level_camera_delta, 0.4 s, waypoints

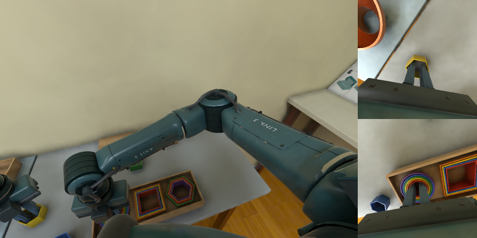R -176 473 150, -1 100 0, 97 1 24, 10. L -404 480 148, 0 100 0, 71 0 70, 13. Base. Camera 503, 0 66 75, 100 0 0

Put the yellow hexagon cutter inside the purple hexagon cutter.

R500501500500500500490 L500503500500500500513
